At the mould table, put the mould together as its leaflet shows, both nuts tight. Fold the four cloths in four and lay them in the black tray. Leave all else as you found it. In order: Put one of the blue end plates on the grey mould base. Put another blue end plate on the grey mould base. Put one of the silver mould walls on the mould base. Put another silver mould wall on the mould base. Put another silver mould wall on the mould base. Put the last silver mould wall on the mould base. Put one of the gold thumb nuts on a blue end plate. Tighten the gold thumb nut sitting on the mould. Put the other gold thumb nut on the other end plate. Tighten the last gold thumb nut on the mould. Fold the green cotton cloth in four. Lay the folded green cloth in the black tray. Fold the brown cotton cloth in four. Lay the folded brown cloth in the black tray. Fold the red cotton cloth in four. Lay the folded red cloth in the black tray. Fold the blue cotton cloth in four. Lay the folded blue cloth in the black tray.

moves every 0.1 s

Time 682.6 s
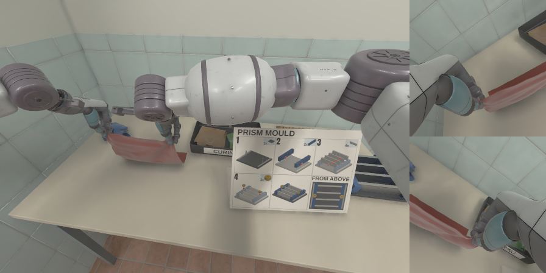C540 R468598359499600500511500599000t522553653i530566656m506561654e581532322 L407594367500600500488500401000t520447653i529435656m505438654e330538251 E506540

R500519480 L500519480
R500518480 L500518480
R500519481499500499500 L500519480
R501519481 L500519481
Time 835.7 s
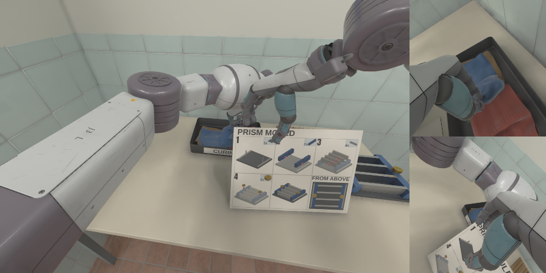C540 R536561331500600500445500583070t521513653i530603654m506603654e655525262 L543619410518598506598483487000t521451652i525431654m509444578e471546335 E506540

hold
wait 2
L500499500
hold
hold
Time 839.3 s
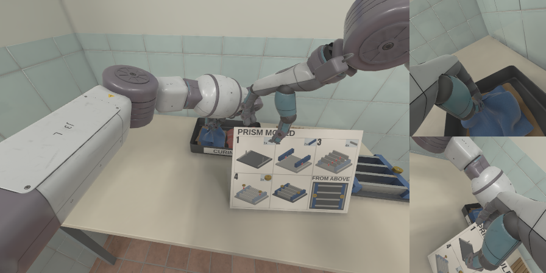C540 R536561331500600500445500583070t521513653i530603654m506603654e655525262 L510623413485597517597518484000t521451652i525431654m509444578e456544337 E506540

hold
hold
hold
hold
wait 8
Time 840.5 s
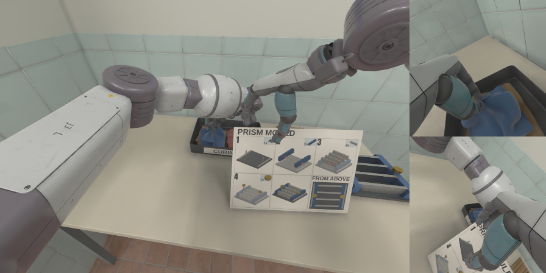C540 R536561331500600500445500583070t521513653i530603654m506603654e655525262 L510623413485597517597518484000t521451652i525431654m509444578e456544337 E506540

hold
hold
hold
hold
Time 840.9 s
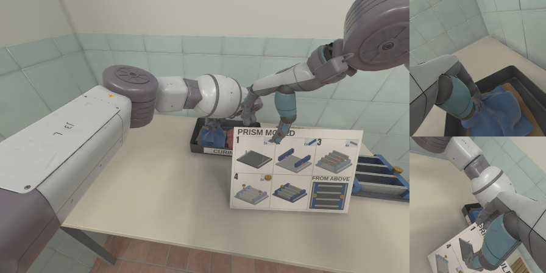C540 R536561331500600500445500583070t521513653i530603654m506603654e655525262 L510623413485597517597518484000t521451652i525432654m509444578e456544337 E506540

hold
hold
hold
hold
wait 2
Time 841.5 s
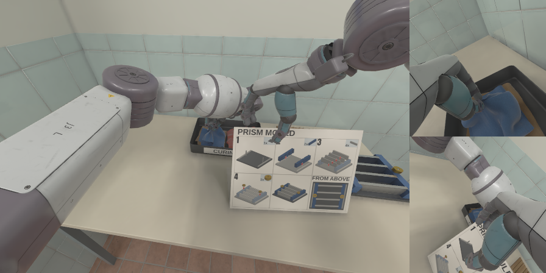C540 R536561331500600500445500583070t521513653i530603654m506603654e655525262 L510623413485597517597518484000t521451652i525432654m509444578e456544337 E506540

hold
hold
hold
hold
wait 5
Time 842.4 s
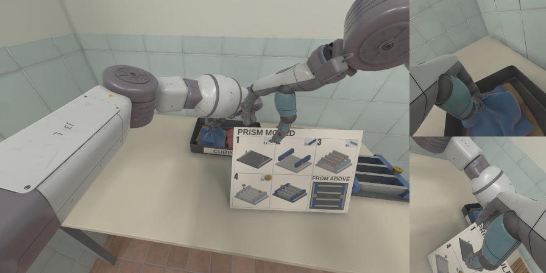C540 R536561331500600500445500583070t521513653i530603654m506603654e655525262 L510623413485597517597518484000t521451652i525432654m509444578e456544337 E506540

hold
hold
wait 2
L498498500
L496496500
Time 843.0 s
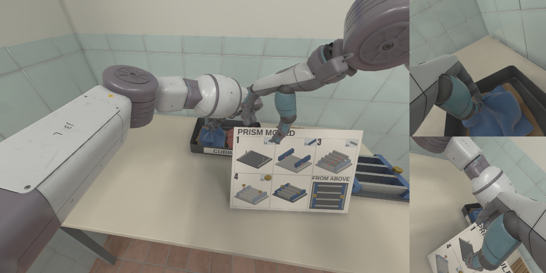C540 R536561331500600500445500583070t521513653i530603654m506603654e655525262 L510623413485597517597518484000t521451652i525432654m509444578e456544337 E506540

L494494501
L493495501
L492497501
L491501501
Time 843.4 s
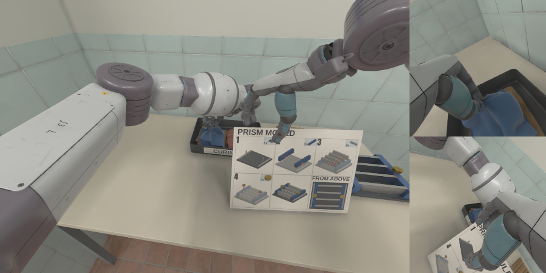C540 R536561331500600500445500583070t521513653i530603654m506603654e655525262 L507621413485597517597518484000t521451652i525432654m509444578e453542337 E506540

L492505501
L493508501
L497509500
L499509500
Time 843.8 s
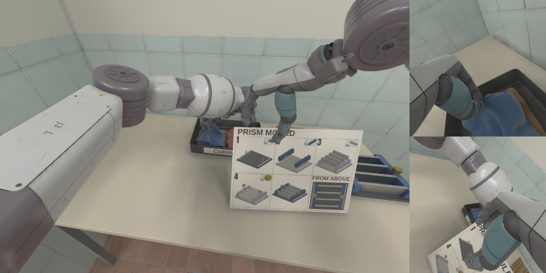C540 R536561331500600500445500583070t521513653i530603654m506603654e655525262 L505623413485597517597518485000t521451652i525432654m509444578e451544337 E506540

L501509499
L502508500
L502506500
L501504500
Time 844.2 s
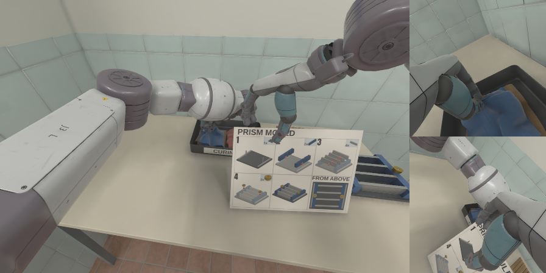C540 R536561331500600500445500583070t521513653i530603654m506603654e655525262 L505627413485597517597518484000t521451652i525432654m509444578e452546337 E506540

hold
hold
L500500500
hold
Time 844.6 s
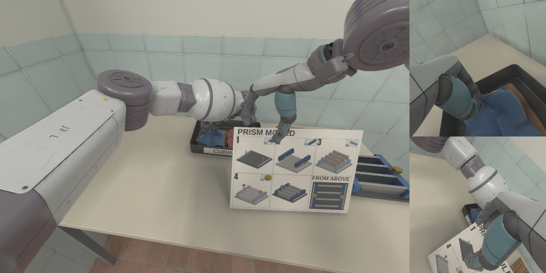C540 R536561331500600500445500583070t521513653i530603654m506603654e655525262 L505627413485597517597518484000t521451652i525432654m509444578e452546337 E506540

hold
hold
L499500500t504478491i504521491
L498500500t503489495i502511495m500501503
L497499500t501508500i498493500m500500507
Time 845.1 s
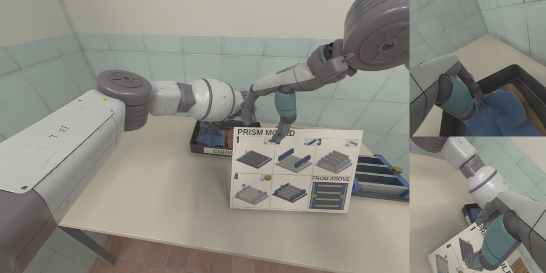C540 R536561331500600500445500583070t521513653i530603654m506603654e655525262 L505627413485597517597518484000t521451652i527431654m509445580e452546337 E506540

L496499501t500520501i496482501m500501512
L496499501t500522502i495480501m500499509
L497499500t499515501i497486501m500500504e499496500
L498499500i499496500m500500503
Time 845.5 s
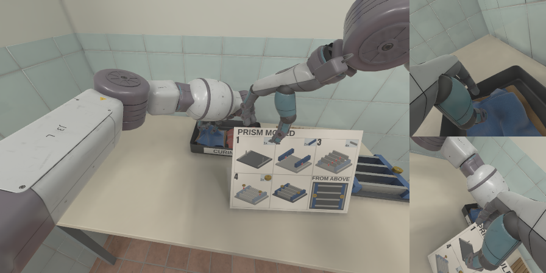C540 R536561331500600500445500583070t521513653i530603654m506603654e655525262 L503627413485597517597518485022t521471653i522412654m509445590e450546337 E506540

L498499500t500501500
L498501500
Lm500501501
hold
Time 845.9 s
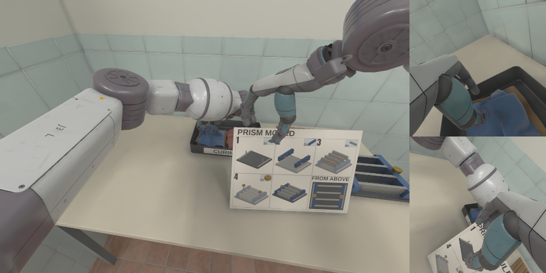C540 R536562331500600500445500583070t521513653i530603654m506603654e655525262 L503627414485597517597518484022t521472653i523413655m509446592e450546337 E506540

hold
L500495500
L500490500
L500485500
L500483500
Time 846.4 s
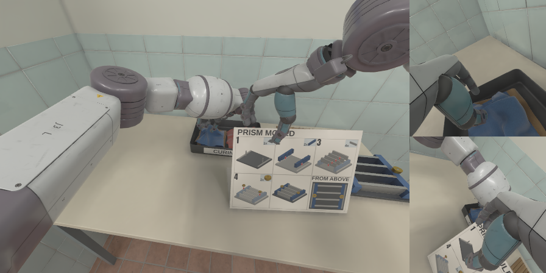C540 R536561331500600500445500583070t521513653i530603654m506603654e655525262 L503624414485597517597518484022t521472653i523413655m509446593e449544337 E506540

L499480500499501498500
L497478500498501495500e485484500
L495477500497501492500
L495477499497501490500
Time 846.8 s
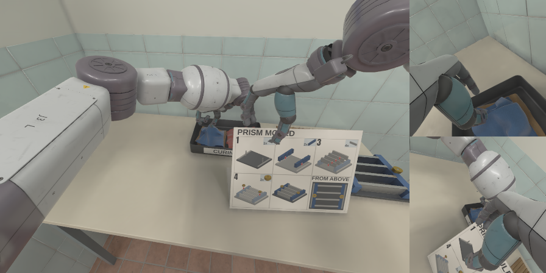C540 R536561331500600500445500583070t521513653i530603654m506603654e655525262 L502615413491598515598512483022t521472653i523413655m509446593e444538337 E506540

L494480499496501490500
L496481500497501490500
L497484500497501492500
L497486500498501493500
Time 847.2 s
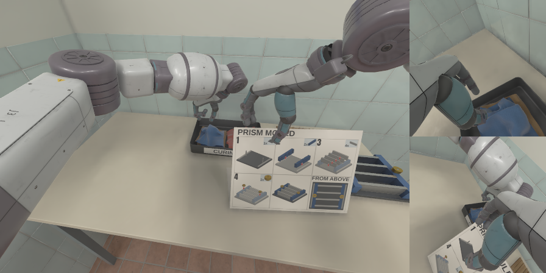C540 R536561331500600500445500583070t521513653i530603654m506603654e655525262 L501608413504599511598499481022t521472653i523413655m509446593e435535337 E506540

L498489500498501495500
L497492500498500496500
L499496500
hold
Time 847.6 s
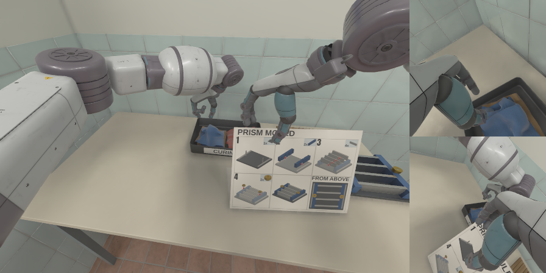C540 R536561331500600500445500583070t521513653i530603654m506603654e655525262 L500604413509599509598492481022t521472653i523413655m509446593e431534337 E506540

hold
L501501500500504500500e499494500
L501501501500507501500e497494499
L501501502500511501500
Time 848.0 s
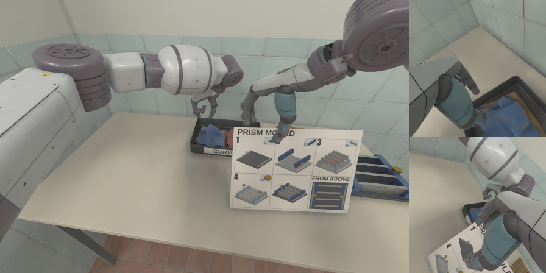C540 R536561331500600500445500583070t521513653i530603654m506603654e655525262 L501604413509599508596493475022t521472653i523413655m509446593e431532336 E506540

L501502503500513501500
L501504503500515502500
L502504503500517502500
L503503503499517502500
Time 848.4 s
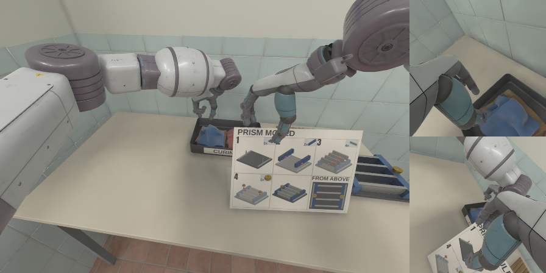C540 R536561331500600500445500583070t521513653i530603654m506603654e655525262 L501606414508600506589496454022t521472653i523413655m509446593e428532336 E506540

L503503502499517502500e491495498
L503503503500517502500
L502504502500517502500
L502503503500517501500
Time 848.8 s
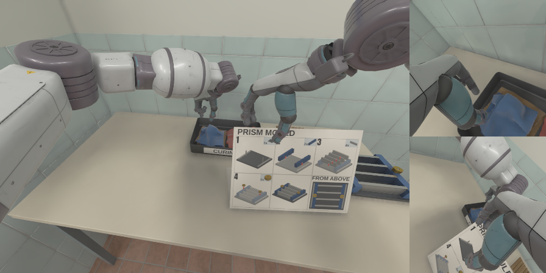C540 R536561331500600500445500583070t521513653i530603654m506603654e655525262 L502607415505600503576498435022t521472653i523413655m509446593e425531335 E506540

L502503503500517501500
L503504503500517502500e490496497
L502503503500517502500
L503503503499517502500
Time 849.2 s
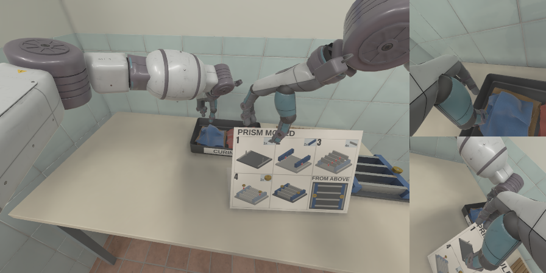C540 R536561331500600500445500583070t521513653i530603654m506603654e655525262 L503608416503600502558500419022t521472653i523413655m509446593e421530335 E506540

L502504502499517501500
L503504503500518501500
L502504503500517501500
L502507503500517501500e491500498
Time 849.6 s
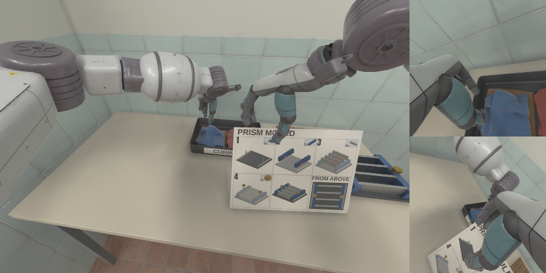C540 R536561331500600500445500583070t521513653i530603654m506603654e655525262 L505610417500600500537500407022t521472653i523413655m509446593e417531334 E506540

L503511503500517501500
L503516504500518500500
L503520504500517499500
L502521505500517499500
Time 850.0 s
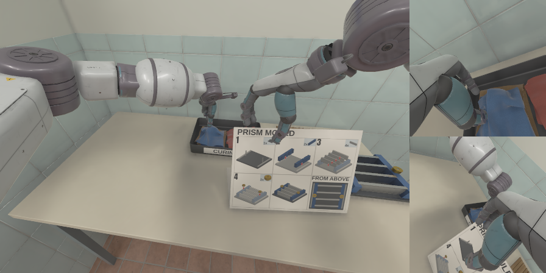C540 R536561331500600500445500583070t521513653i530603654m506603654e655525262 L506616419499600500513500401022t521472653i523413655m509446593e414533333 E506540

L502522505500517499500
L501523504500517499500e493511499
L499526503500516499500
L494532503500511499500
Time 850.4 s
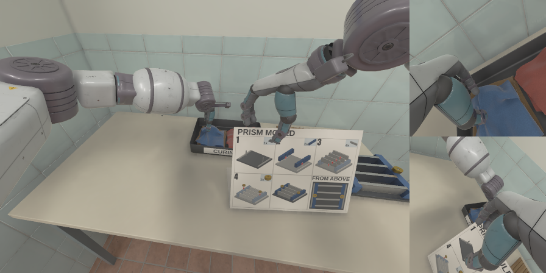C540 R536561331500600500445500583070t521513653i530603654m506603654e655525262 L506626420499600500490500401022t521472653i523413655m509446593e411538333 E506540

L490537503
L491527502
hold
L500500500501500500500t500496500i500504500m500500499
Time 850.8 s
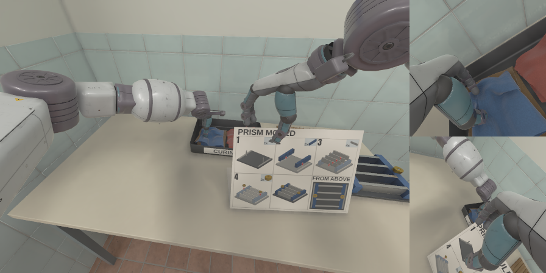C540 R536561331500600500445500583070t521513653i530603654m506603654e655525262 L504634421500600500488500401022t521472653i523413654m509446592e409544332 E506540

Lt500494499i500506499m500501496
hold
Lm500500496
Lt500499500i500500501m500500496
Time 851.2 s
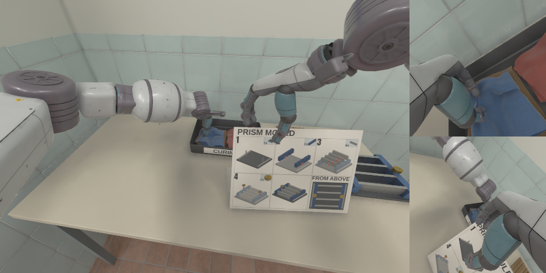C540 R536561331500600500445500583070t521513653i530603654m506603654e655525262 L504634421500600500488500401013t521466652i523418654m509447588e409544332 E506540

Lt500501501i500498501
Lt500502501m500499498
L499500499t500507501i499494500m500499501
Lt500514500i498486500m500499504
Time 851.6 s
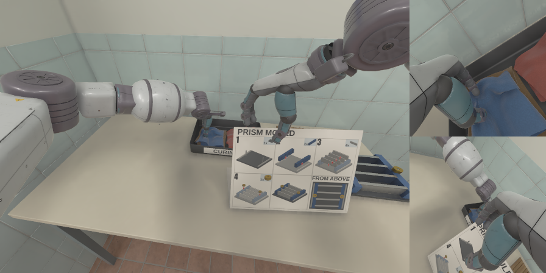C540 R536561331500600500445500583070t521513653i530603654m506603654e655525262 L503634421500600500488500401020t521470653i523414655m509446586e409544332 E506540

L498500499t500517500i498483500m500499505
L498500499t500514500i499487500m500500506e500496500
L498500499i500493500
L498500499
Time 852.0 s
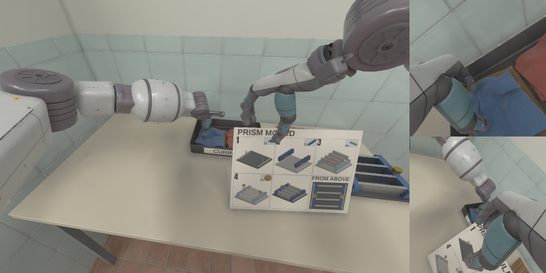C540 R536561331500600500445500583070t521513653i530603654m506603654e655525262 L503635421500600500488500401043t521486653i521399655m509446593e409543332 E506540

hold
L498500499
hold
L498500499
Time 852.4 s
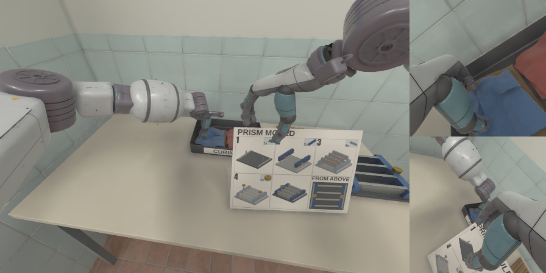C540 R536561331500600500445500583070t521513653i530603654m506603654e655525262 L502635420500600500488500401044t521486653i521398655m509446593e408544332 E506540

hold
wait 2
L500500500500499500500t500501500i500499500
L501500499500498500500t500504500i500495500
L501500499500497500500t500506500i500494500
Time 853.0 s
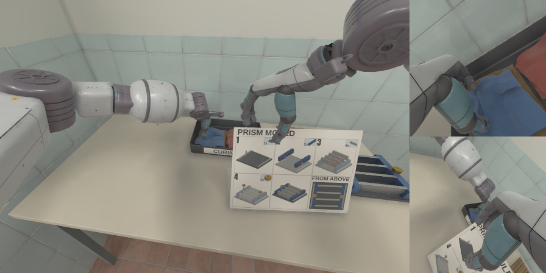C540 R536561331500600500445500583070t521513653i530603654m506603654e655525262 L502635420500600500490500401046t521487653i521397655m509446593e408544332 E506540

L501500498500497500500
L501500498500496500500
L501500498500496500500
L501500499500496500500
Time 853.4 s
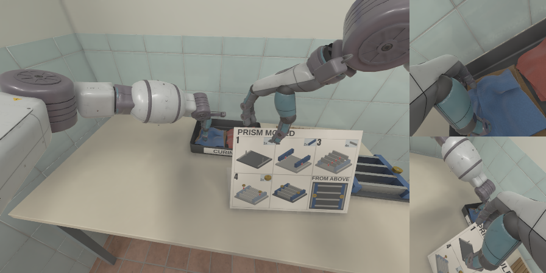C540 R536561331500600500445500583070t521513653i530603654m506603654e655525262 L502635419500600500495500400053t521492653i521392655m509446593e409544332 E506540

L501500499500497500500
L502500498500497500500
L502500498500497501500
hold
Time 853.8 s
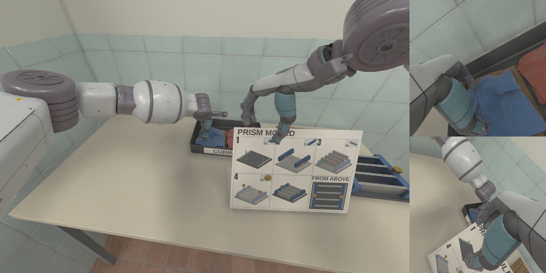C540 R536561331500600500445500583070t521513653i530603654m506603654e655525262 L503635419500600500499500400053t521492653i521392655m509446593e410544332 E506540

L501500499500499500500
hold
hold
hold
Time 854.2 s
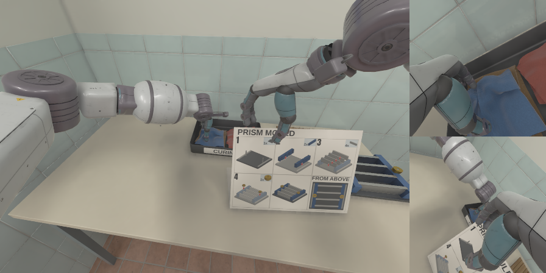C540 R536561331500600500445500583070t521513653i530603654m506603654e655525262 L503635418500600500500500400053t521492653i521392655m509446593e410544332 E506540

L500490500
L500479500e498486500
L499466500e496479499
L498461498e493478497
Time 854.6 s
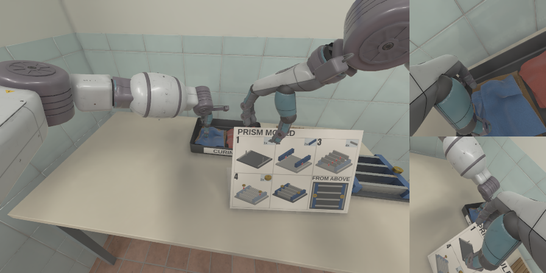C540 R536561331500600500445500583070t521513653i530603654m506603654e655525262 L503625418500600500500500400053t521492653i521392655m509446593e409539332 E506540

L494456494e488477495
L491456489e484476493
L488459486e481477491
L488461486e482480491
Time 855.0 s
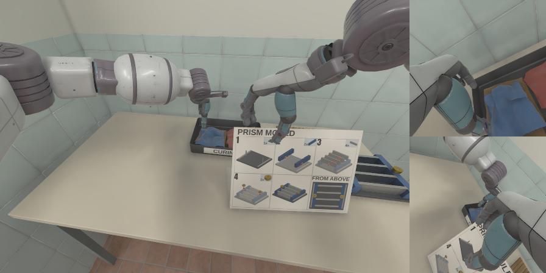C540 R536561331500600500445500583070t521513653i530603654m506603654e655525262 L499608414500600501500501400053t521492653i521392655m509446593e402530329 E506540

L489467487e484481491
L491474489
L494478492
L495484494
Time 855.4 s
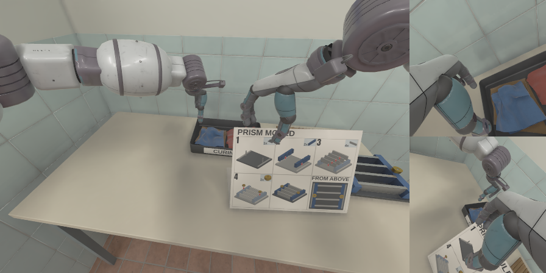C540 R536561331500600500445500583070t521513653i530603654m506603654e655525262 L496598410500600501500501400053t521492653i521392655m509446593e396524326 E506540

L497490497
L498496499
hold
hold
hold
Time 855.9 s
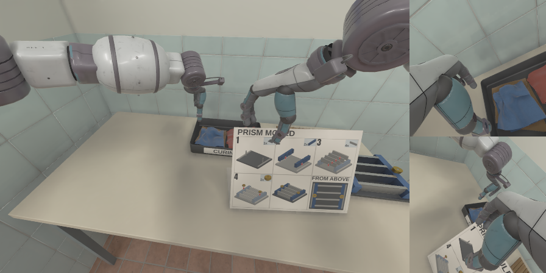C540 R536561331500600500445500583070t521513653i530603654m506603654e655525262 L495596409500600500500500400053t521492653i521392655m509446593e395523325 E506540

L495497493t500503500i500497500
L489493485t500507500i500493500
L483488476t500510500i500490500
L479486471t500511500i500489500e472491483
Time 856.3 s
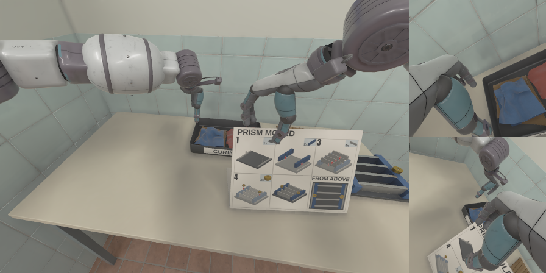C540 R536561331500600500445500583070t521513653i530603654m506603654e655525262 L491594404500600501500501400062t521498653i521385655m509446593e390522322 E506540

L476484467499501500500t500509500i500492500e470488480
L475483464e467489477
L474483463499501500500i500499500e466493476
L474483464e467494474
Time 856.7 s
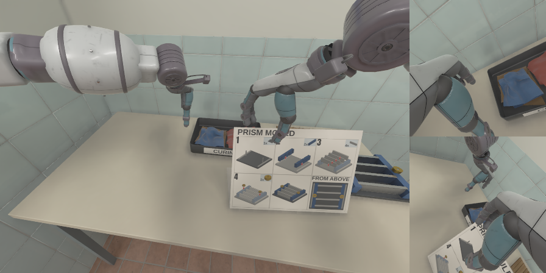C540 R536561331500600500445500583070t521513653i530603654m506603654e655525262 L481588390500600501499501400075t521507653i521377655m509446593e377519313 E506540

L475484467499501500500e471493475
L478486469
L481488473499501501500
L484489478
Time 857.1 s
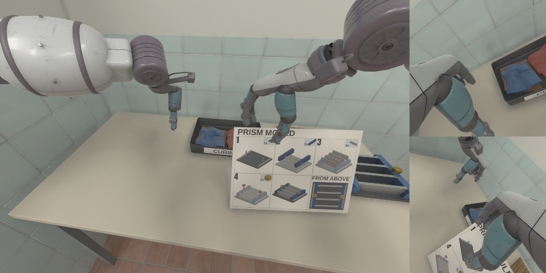C540 R536561331500600500445500583070t521513653i530603654m506603654e655525262 L472582378500600501498501400075t521507653i521377655m509446593e366517304 E506540

L487491483
L491494487
L495497492
L498499497499501500500
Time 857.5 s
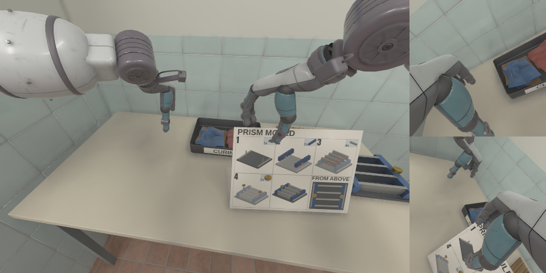C540 R536561331500600500445500583070t521513653i530603654m506603654e655525262 L468579372500600501498501400075t521507653i521377655m509446593e361517299 E506540

hold
hold
hold
hold
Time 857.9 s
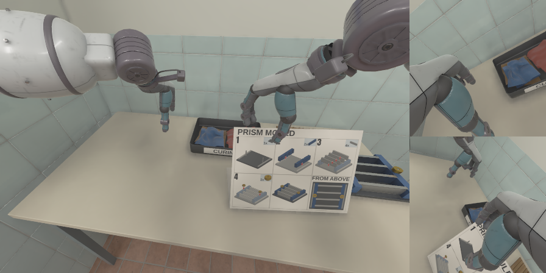C540 R536561331500600500445500583070t521513653i530603654m506603654e655525262 L468579372500600500497500400075t521507653i521377655m509446593e361517299 E506540

hold
hold
hold
hold
